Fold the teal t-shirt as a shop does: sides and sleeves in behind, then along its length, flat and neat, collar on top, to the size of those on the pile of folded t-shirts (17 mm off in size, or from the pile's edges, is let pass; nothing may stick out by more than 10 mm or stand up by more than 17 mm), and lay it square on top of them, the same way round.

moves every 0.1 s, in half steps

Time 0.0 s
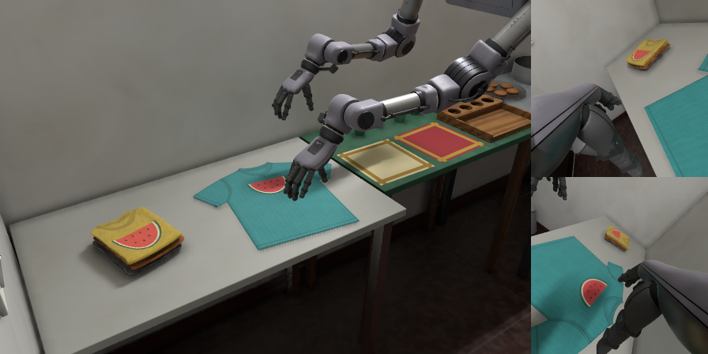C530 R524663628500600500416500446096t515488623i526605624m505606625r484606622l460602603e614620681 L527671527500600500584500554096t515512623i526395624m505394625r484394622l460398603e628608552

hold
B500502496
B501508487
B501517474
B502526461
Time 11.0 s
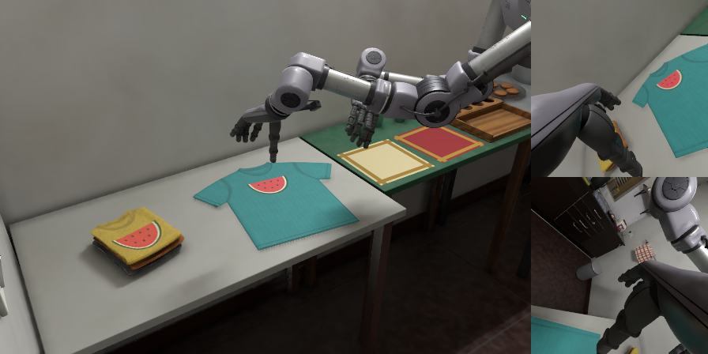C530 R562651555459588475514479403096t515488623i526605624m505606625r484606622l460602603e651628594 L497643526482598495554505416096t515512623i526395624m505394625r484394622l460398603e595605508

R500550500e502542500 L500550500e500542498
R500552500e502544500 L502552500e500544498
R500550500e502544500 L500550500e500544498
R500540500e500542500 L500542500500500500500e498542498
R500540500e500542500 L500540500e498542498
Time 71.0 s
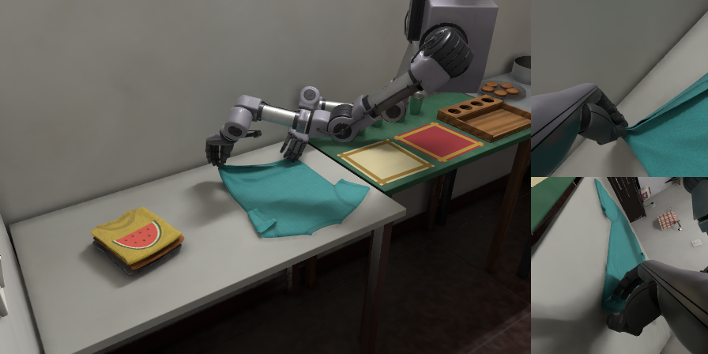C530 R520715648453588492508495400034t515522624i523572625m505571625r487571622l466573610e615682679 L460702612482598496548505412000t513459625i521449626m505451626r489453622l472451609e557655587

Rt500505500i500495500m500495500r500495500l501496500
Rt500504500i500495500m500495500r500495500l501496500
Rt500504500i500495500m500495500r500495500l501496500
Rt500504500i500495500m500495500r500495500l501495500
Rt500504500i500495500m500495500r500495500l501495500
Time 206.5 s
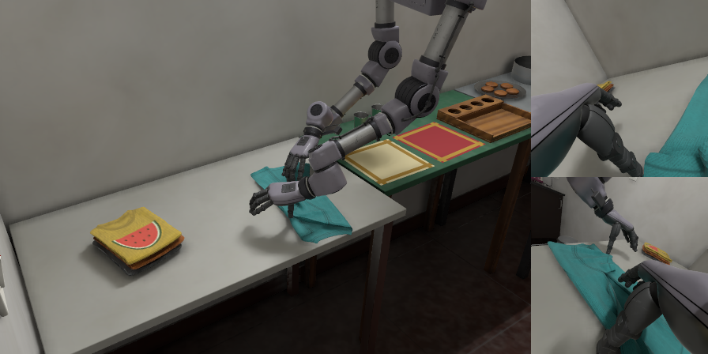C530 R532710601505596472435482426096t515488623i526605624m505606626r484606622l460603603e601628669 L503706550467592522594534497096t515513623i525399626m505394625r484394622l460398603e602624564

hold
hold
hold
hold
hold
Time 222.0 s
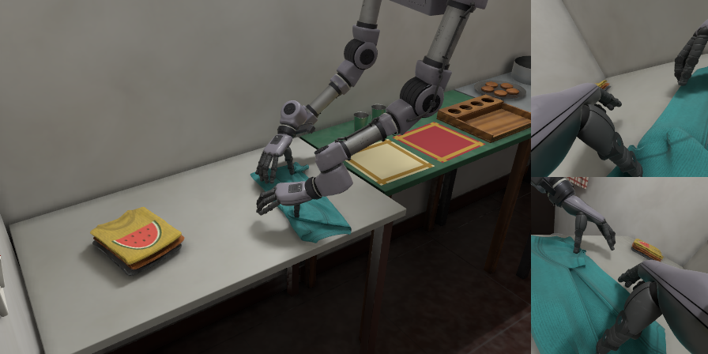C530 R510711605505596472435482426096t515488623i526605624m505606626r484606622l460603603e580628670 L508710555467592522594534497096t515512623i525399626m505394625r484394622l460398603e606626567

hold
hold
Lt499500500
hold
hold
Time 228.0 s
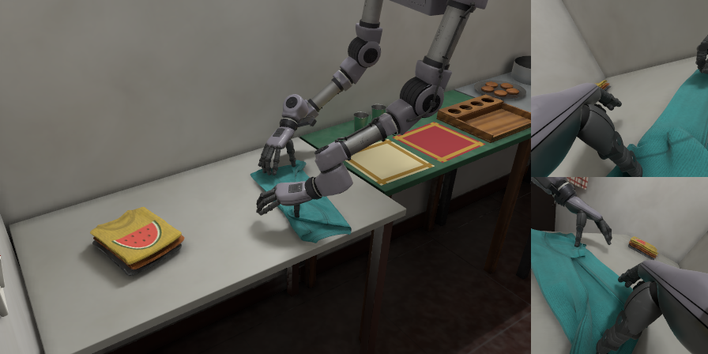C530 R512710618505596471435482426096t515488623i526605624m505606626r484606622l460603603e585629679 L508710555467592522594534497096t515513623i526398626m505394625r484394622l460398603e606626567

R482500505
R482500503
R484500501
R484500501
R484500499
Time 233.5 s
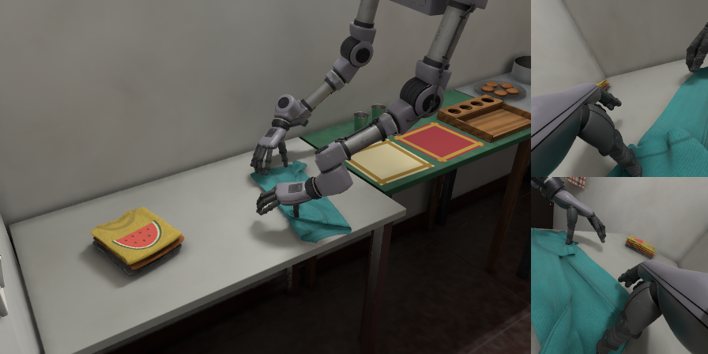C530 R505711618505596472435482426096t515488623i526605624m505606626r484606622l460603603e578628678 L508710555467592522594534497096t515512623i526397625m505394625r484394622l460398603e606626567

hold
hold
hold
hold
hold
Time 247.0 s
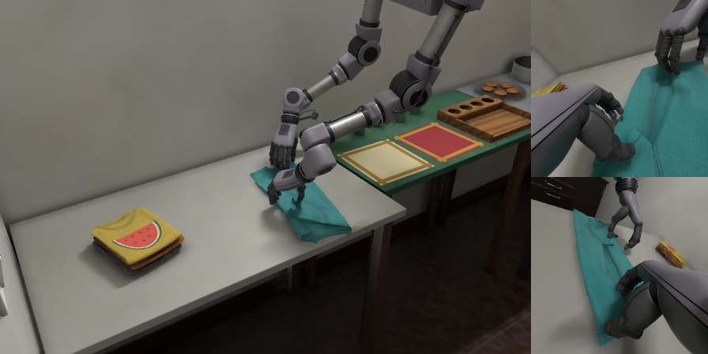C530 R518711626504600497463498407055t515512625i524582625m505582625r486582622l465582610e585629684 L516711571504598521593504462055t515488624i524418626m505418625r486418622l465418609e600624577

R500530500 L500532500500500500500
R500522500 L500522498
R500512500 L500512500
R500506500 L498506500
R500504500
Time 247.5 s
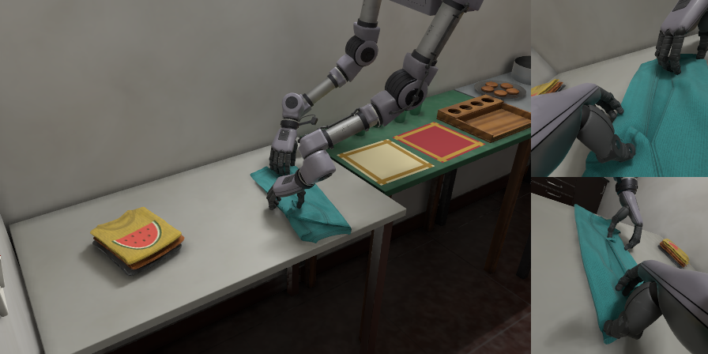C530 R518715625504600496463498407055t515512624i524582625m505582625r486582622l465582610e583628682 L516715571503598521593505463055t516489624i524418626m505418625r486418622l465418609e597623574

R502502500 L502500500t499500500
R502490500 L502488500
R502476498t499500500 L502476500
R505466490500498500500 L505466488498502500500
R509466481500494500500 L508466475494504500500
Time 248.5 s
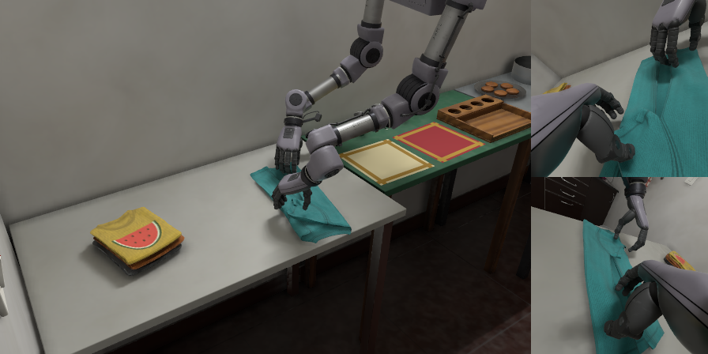C530 R522709615504600497473498404055t515512624i524582625m505582625r486582622l465582610e586629678 L520708559502599512590504456055t515489624i524418626m505418625r486418622l465418609e604626572

R517506461500490500500 L517508457492506503500
R512520475 L512520471
R505532490 L503532488
R500530502 L498530500
R500520502500498500500 L500522502498500500500
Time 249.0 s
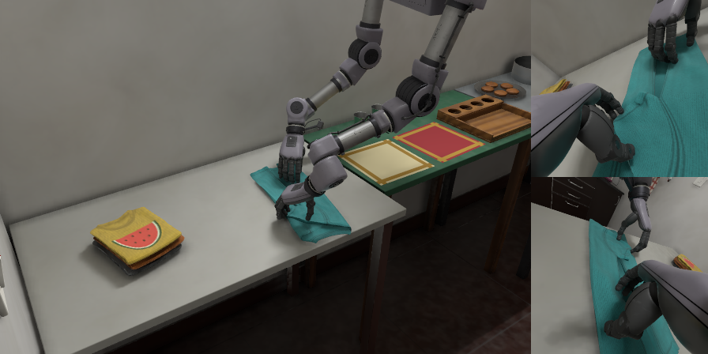C530 R524714611505600497476498403055t515512624i524582625m505582625r486582622l465582610e584628673 L522714554501600509589503454055t515489624i524418626m505418625r486418622l465418609e603625567

R500514500 L502512500
R500508500500500500500 L500506500
hold
R502500502 L500500500
R502488502t500501500 L502488500
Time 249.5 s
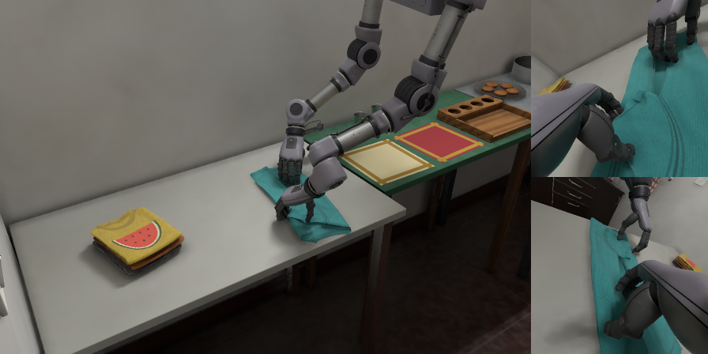C530 R524715611505600497477498403055t515511624i524582625m505582625r486582622l465582610e583628673 L522715554501600509589503454055t515488624i524418626m505418625r486418622l465418609e602625567

R502476500i500499500 L502476498
R505468492500500498500 L507466488500498500500
R509468481 L510468473498494500500
R512478473498500496500 L514480463496492500500
R514492471498500494500 L515494461496492502500
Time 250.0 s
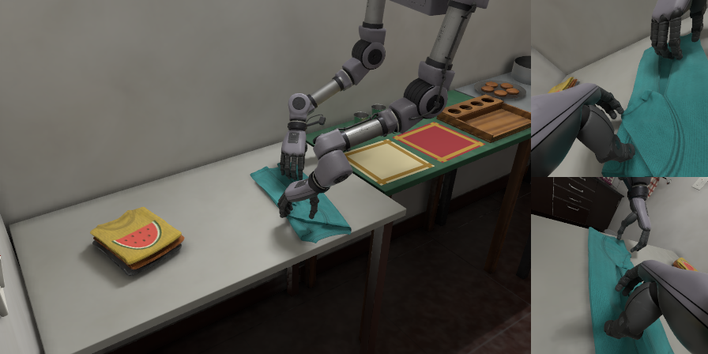C530 R527708607507600496477498403054t515512624i524581625m505582625r486582622l465582610e587629672 L524708548501600507590502457055t515488624i524418626m505418625r486418622l465418609e608626567

R514500469498500494500 L515500461498492502500
R516500465498500496500 L517502455498492500500
R517502461498500496500 L519504451496490500500
R518506463498500494500 L519508453496490502500
R513520477 L512520471
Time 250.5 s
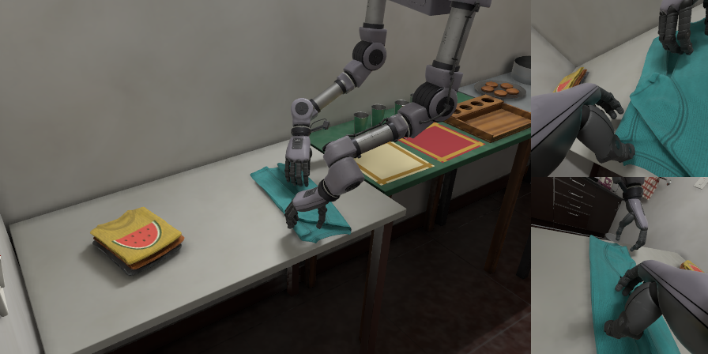C530 R531709598511599494477497403054t515512624i524581625m505582625r486582622l465582610e587628666 L529709536499600504594502465055t515488624i524418626m505418625r486418622l465418609e613627561

R505532492 L503532490
R500530500 L498532502
R498520502 L500522502
R502514500 L500512500
R500508500 L500506500
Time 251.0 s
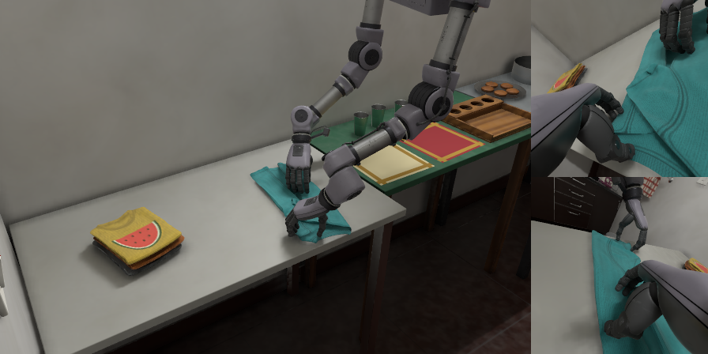C530 R531715598511599494477497403054t515512624i524581625m505582625r486582622l465582610e583627665 L529715536499600504594503465055t515488624i524418626m505418625r486418622l465418609e610626559

hold
hold
hold
hold
hold
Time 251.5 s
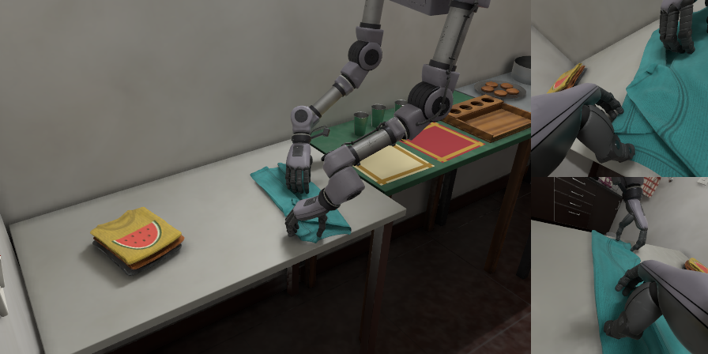C530 R531715598511599494477497403055t515512624i524581625m505582625r486582622l465582610e583627665 L529715536499600504594503465055t515488624i524418626m505418625r486418622l465418609e610626559

Rm500501501
hold
hold
hold
hold
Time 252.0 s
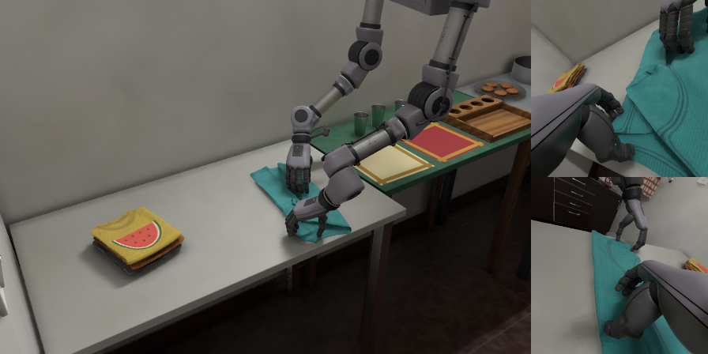C530 R531715598511599494477497403055t515512624i524581625m505582625r486582622l465582610e583627665 L529715536499600504594503465055t515488624i524418626m505418625r486418622l465418609e610626559

hold
hold
hold
hold
hold
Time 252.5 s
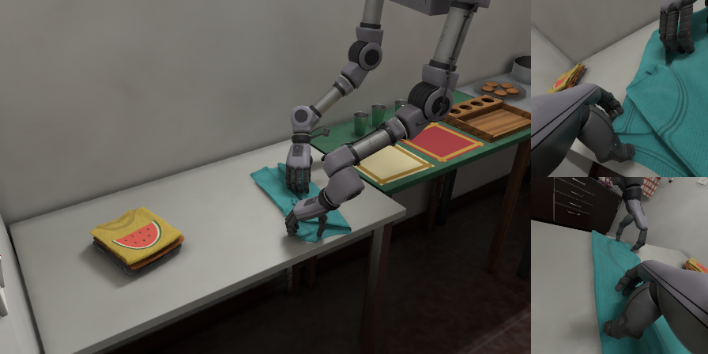C530 R531715598511599494477497403055t515512624i524581625m505582625r486582622l465582610e583627665 L529715536499600504594503465055t515488624i524418626m505418625r486418622l465418609e610626559

hold
hold
hold
hold
hold
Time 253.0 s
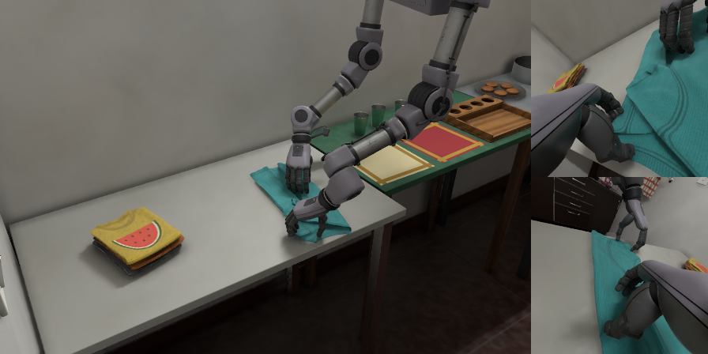C530 R531715598511599494477497403055t515512624i524581625m505582625r486582622l465582610e583627665 L529715536499600504594503465055t515488624i524418626m505418625r486418622l465418609e610626559

Rm500502500
hold
hold
R500490500m500501500 L500488500
R498476500 L502474502500502500500
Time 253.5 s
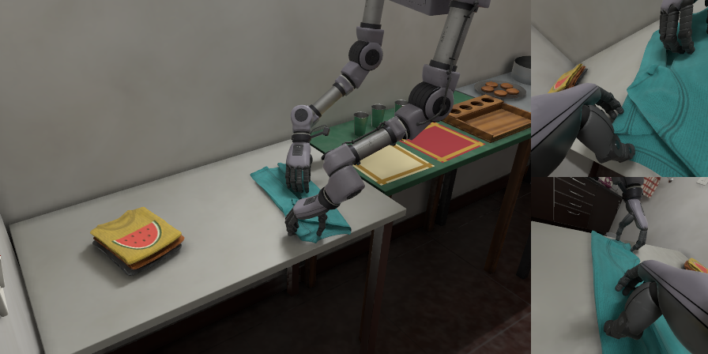C530 R531714598511599494477497403055t515512624i524581625m505583625r486582622l465582610e583627665 L529714536499600504593503465055t515488624i524418626m505418625r486418622l465418609e610626559

R488470499500500502500 L515468509500512498500
R476472498500502502500m500499500 L525470516500524498500
R466478496502504504500 L529480520500532500500
R464488496502504504500 L530490522500534500500
R464494494502504504500 L533498522502534500500
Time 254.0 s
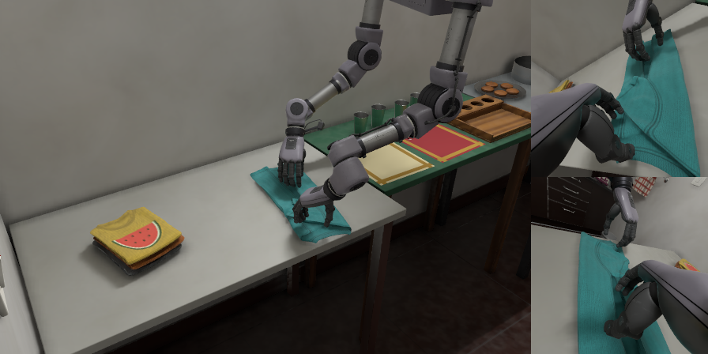C530 R524708597508600495474498403054t515512624i524581625m505582625r486582622l465582610e582627665 L536708541500600504583502444055t515488624i524418626m505418625r486418622l465418609e617627560

R464498496502504504500 L533500522502534500500
R464500494500504504500 L533500522502534500500
R462500494500504504500 L534500524502534498500
R460502497502504504500 L534502524500534498500
R460502497502504504500 L534502524500536498500
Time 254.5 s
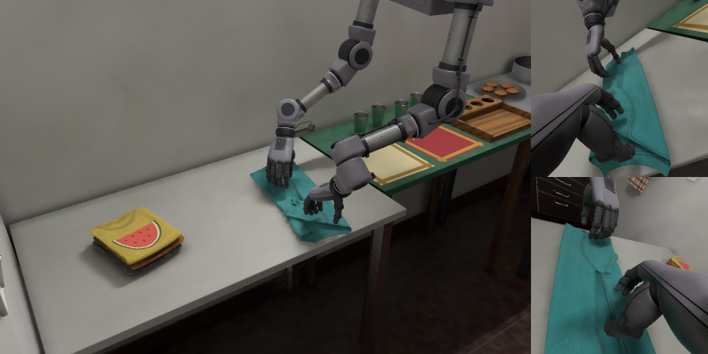C530 R514708596505600496471498404054t515512624i524581625m505582625r486582622l465582610e574626663 L545708547502600504562502421055t515488624i524418626m505418625r486418622l465418609e619627560

R458502497502504504500 L536502526502536498500
R460502495502504504500 L536502526502536500500
R460502495502504506500 L536502524500534500500
R462506494 L534506524500532498500
R474518498 L521520517502520498500
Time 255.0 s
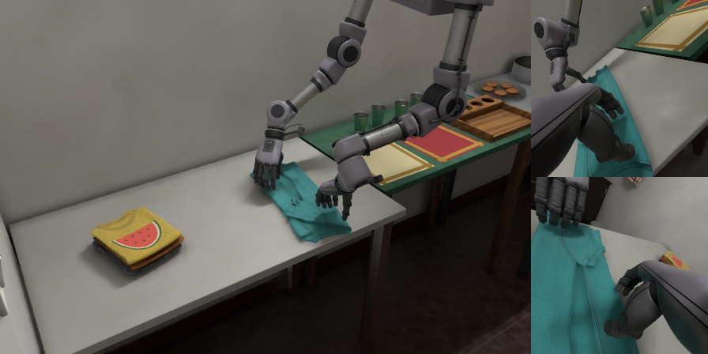C530 R504710595502600498468499405054t515512624i524581625m505582625r486582622l465582610e564622660 L554709553503600503535502406055t515488624i524418626m505418625r486418622l465418609e620628563

R488530499 L506532506
R500530500 L502530500
R502522498 L502520500
R500512500500500502500 L500512500
R500508500i500501500 L498506498
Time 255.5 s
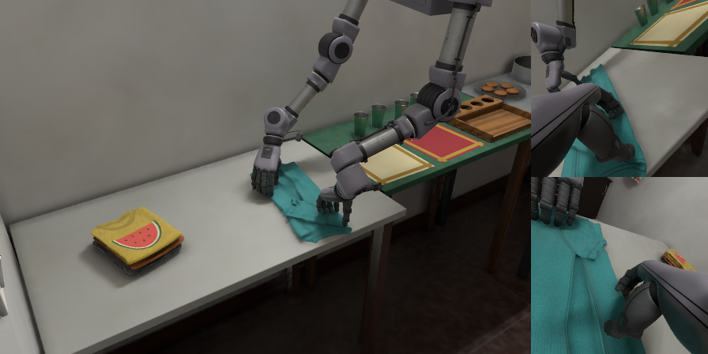C530 R503715595501600498468498405054t515512624i524581625m505582625r486582622l465582610e556619658 L554715553504600504534503406055t515488624i524418626m505418625r486418622l465418609e617627562

L500504500
hold
hold
Lm500499500
hold
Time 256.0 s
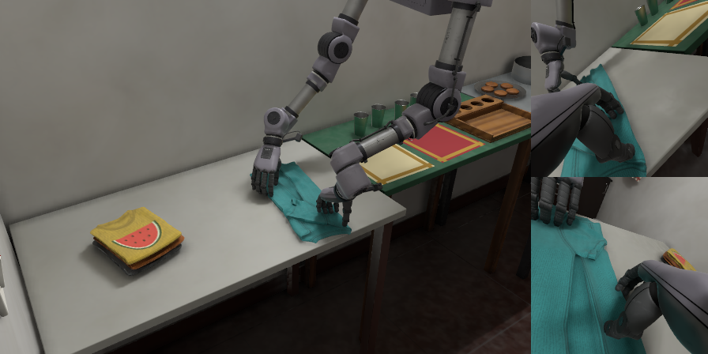C530 R503715594501600498468499405055t515511624i524582625m505582625r486582622l465582610e556618657 L554715553504600504534503406055t515488624i524418626m505418625r486418622l465418609e616627562

hold
hold
Lm500499501
hold
Rt499501500
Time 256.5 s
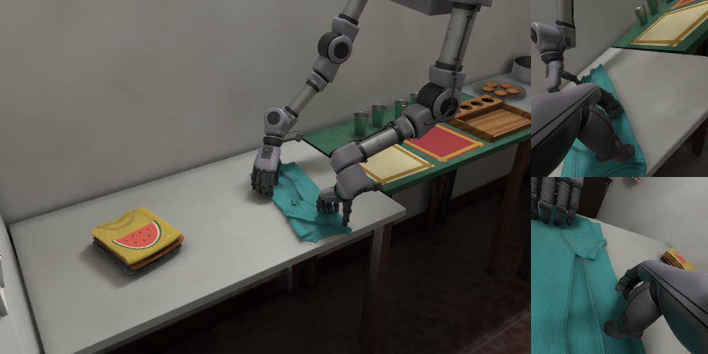C530 R503715594501600498468499405055t515511624i524582625m505582625r486582622l465582610e556618657 L554715553504600504534503406055t515488624i524418626m505418625r486418622l465418609e616627562

hold
Lt501500500
hold
hold
hold
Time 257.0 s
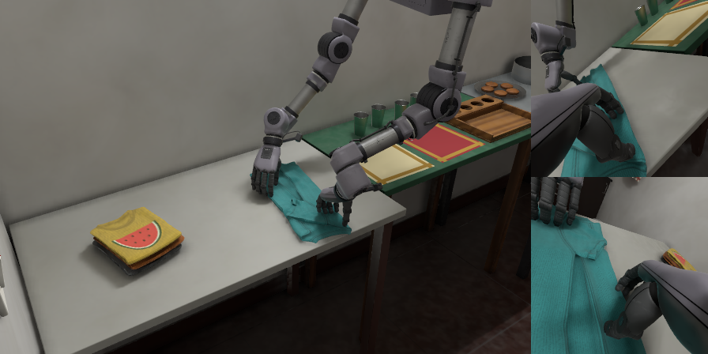C530 R503715594501600498468499405055t515511624i524582625m505582625r486582622l465582610e556618657 L554715553504600504534503406055t515488624i524418626m505418625r486418622l465418609e616627562

hold
hold
R502500502 L500500500
R502488502 L500490500
R500476504 L500476504t500500501
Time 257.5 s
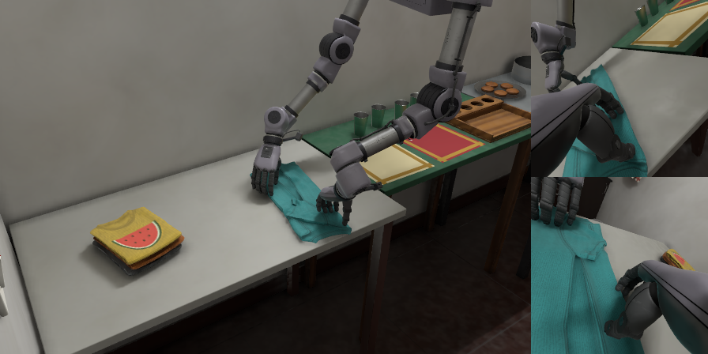C530 R503714594501600498468499405055t515512624i524582625m505582625r486582622l465582610e557619658 L554714553504600504534503406055t516488624i524418626m505418626r486418622l465418609e617627562

R497468510 L492466527500498498500t499500500
R493466516 L479466551502496494500
R487478523t501500500 L470480566503494492500m500501500
R486492525 L470494568505494492500
R484500527500498500500 L473500570506494494500
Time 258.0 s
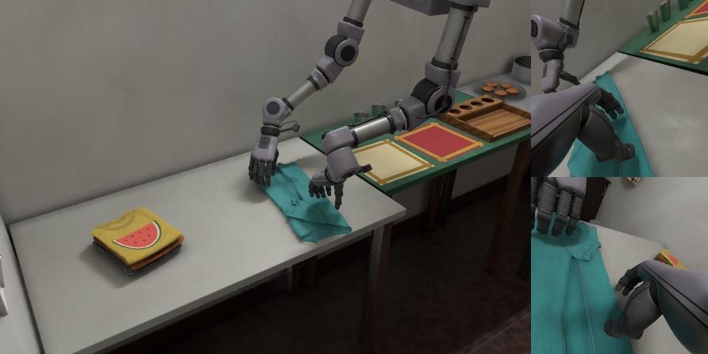C530 R500708599501600498469498405055t515512624i524582625m505582625r486582622l465582610e562622663 L548708567509599507538503408055t515488624i524418626m505418626r486418622l465418609e615628572

R484502531 L471502572506494494500
R482502535 L469504576503494492500
R480506535500498500500 L471506570503496492500
R485520523 L481518547
R495532508 L493530518
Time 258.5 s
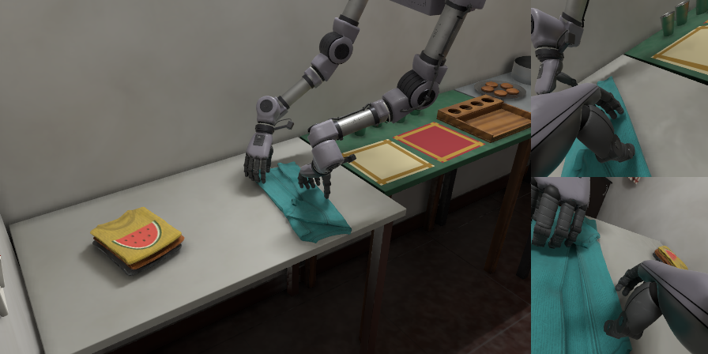C530 R496711607501600498470499405055t515512624i524582625m505582625r486582622l465582610e558621666 L542711583514598510541504409055t515488624i524418626m505418626r486418622l465418609e607626582

R502532498 L502532500
R502522498 L502522496
R500512500 L500512500
R500508500 L498506500
L500504500m500500499
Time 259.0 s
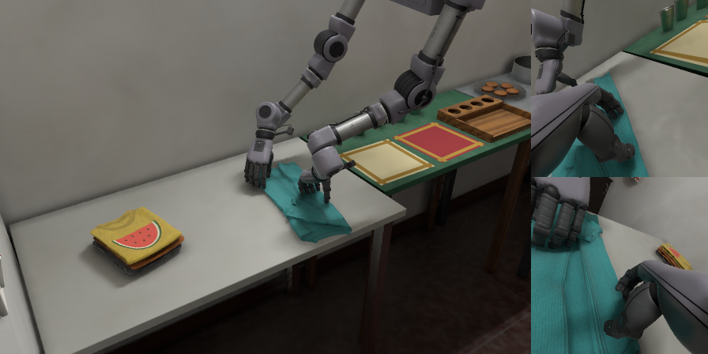C530 R496715607501600498470499405055t516512624i524582625m505582625r486582622l465582610e553619664 L542715583514598510541504409055t515488624i524418626m505419626r486418622l465418609e604626580

Rt499500500
Rt499500500
Lm500499500r500500499
Rt499500500
hold
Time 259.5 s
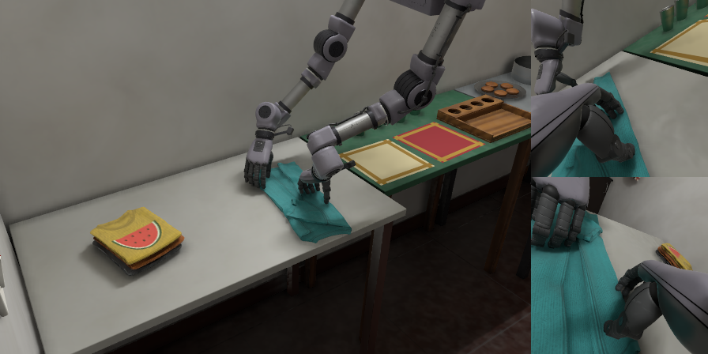C530 R496715606501600499470499405055t516512624i524582625m505582625r486582622l465582610e553618664 L542715583514599510541504409055t515488624i524418626m505418625r486418621l465418609e604626580

hold
Rt498500500
Lm500500501r500500501
hold
hold
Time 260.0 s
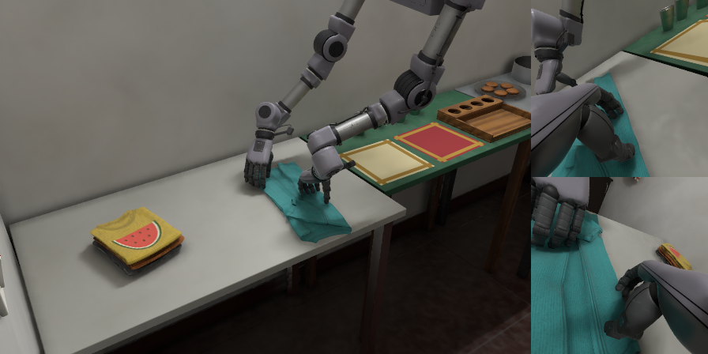C530 R496715606501600499470499405055t515512624i524582625m505582625r486582622l465582610e553618664 L542715583514599510541504409055t515488624i524418626m505418626r486418622l465418609e604626580

hold
hold
Rt499501500
hold
Lm500499500r500501499
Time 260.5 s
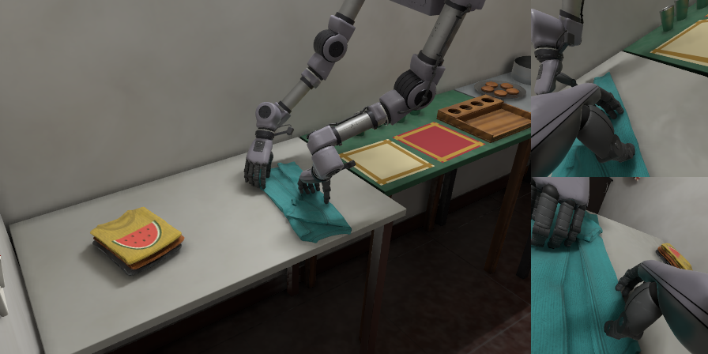C530 R496715606501600499470499405055t515512624i524582625m505582625r486582622l465582610e553618664 L542715583514599510541504409055t515488624i524418626m505418626r486418622l465418609e604626580

hold
Lt500501501
R502500502t500502500i500498500m500498500r500498500l500499500 L502498500t500498501i500502500m500502500r500502500l500502500
R502488502t500505500i500495500m500495500r500495500l501496500 L502484496t500495500i500505500m500506500r500505501l501505500
R502474502 L504466494t500491500i499508500m500509500r501508501l502508500
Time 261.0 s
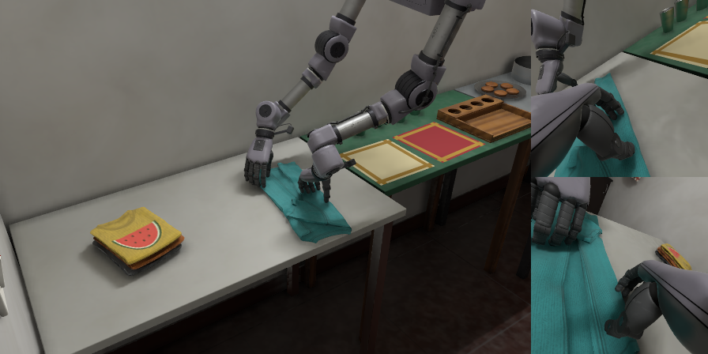C530 R496714607501600498470499405049t515514624i523579625m505579625r486579622l465580610e554619664 L542713582514599510541504409048t515485625i523422626m505422626r486422622l465421609e605626580

R502464500t500505500i500495500m500495500r500495500l501496500 L503456492t500489500i499510500m500510500r501510500l501505500
R500460500t500504500i500496500m500496500r500496500l501496500 L501454490500498500500t500496500i500505500m500505500r500505500l501505500
R500460502498498500500t501514498i499493499m500496499r501494500l501494500 L497458488500496500500t500496500i500504500m500504500r500504500l501505500
R500460502498496502500t500499500i500499500m500499500r500499500l500500499 L495464486500494500500t500492498i500505499m500503499r500504500l501507500
R500458500496494502500t500502500i500498500m500499500l500500499 L489466483502492498500t501478494i499512497m500506498r500502500l500502500
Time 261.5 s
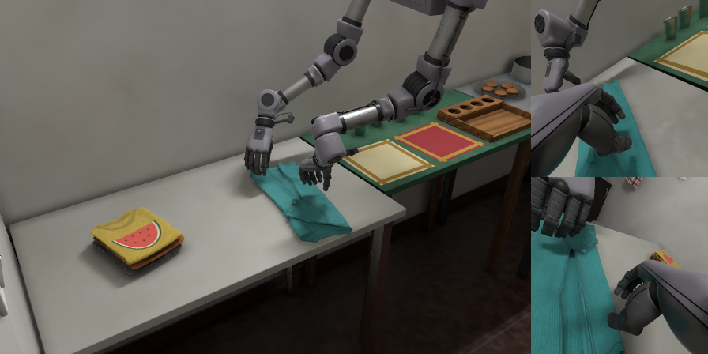C530 R497703607500600497472497404036t515522624i523573625m505574625r487573622l466575609e562623668 L542702580513599511544504410027t515473624i522432625m505431625r487431622l467431609e611627582

R500456498494492504500t500495501i500502501m500501501l500501500 L480468477500490498500t500497499i500502500m500501500
R498454498492490505500i500501500 L470468472500490500500t500507501i500497501m500499501r500499500
R500454498492488507500 L466470468500490500500t499512503
R498452496494488506500 L458470465500488500500
R498452494494488506500 L451472461500488500500i500499500m500499500
